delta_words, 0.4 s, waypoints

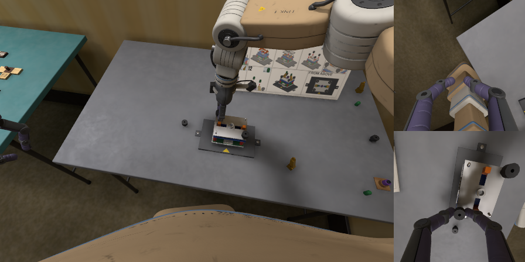R 78 515 369, 0 100 0, -3 0 -100, 16, tips 0 -16 146, 0 16 147. L -423 407 179, 0 100 -1, 63 0 78, 16, tips 0 17 146, 0 -16 146. Base. Head -5 60. Camera 624, 0 87 50, 100 0 0

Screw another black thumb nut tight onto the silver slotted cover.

R left 4 up 1 cw 56 close 15t500516493i500473487 L right 0 open 1t500499500 B500500500
